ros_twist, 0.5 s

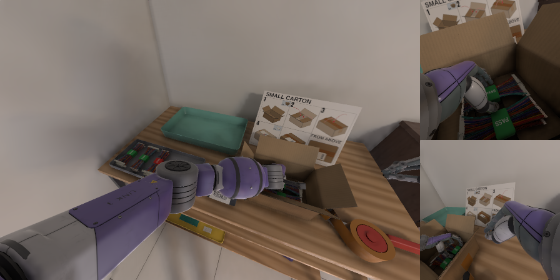R 476 -487 215, 14 74 -66, 99 -7 14, 0, tips 15 42 124, 22 51 126, 4 50 125, -12 51 122. L 518 -242 28, -3 -36 -93, -98 20 -5, 48, tips 14 -16 124, 23 -79 125, 6 -79 126, -10 -42 58. Base. Head 9 43. Camera 154 13 577, 73 11 -68, 15 -99 0

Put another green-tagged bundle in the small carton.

right_twist: {linear: {x: 0.000, y: 0.000, z: 0.000}, angular: {x: 0.00, y: 0.00, z: 0.00}}
right_gripper: {position: 0.000}
right_thumb: {thumb_x: 0.000, thumb_y: 0.000, thumb_z: 0.000}
right_index: {index_x: 0.000, index_y: 0.000, index_z: 0.000}
right_middle: {middle_x: 0.000, middle_y: 0.000, middle_z: 0.000}
right_ring: {ring_x: 0.000, ring_y: 0.000, ring_z: 0.000}
left_twist: {linear: {x: -0.007, y: 0.003, z: 0.039}, angular: {x: 0.00, y: 0.00, z: 0.00}}
left_gripper: {position: 0.048}
left_thumb: {thumb_x: 0.000, thumb_y: -0.006, thumb_z: 0.001}
left_index: {index_x: 0.000, index_y: 0.006, index_z: 0.000}
left_middle: {middle_x: 0.000, middle_y: 0.002, middle_z: 0.000}
left_ring: {ring_x: 0.000, ring_y: 0.002, ring_z: 0.009}
cmd_vel: {linear: {x: 0.000, y: 0.000}, angular: {z: 0.000}}
head: {pan: 0.00, tilt: 0.00}
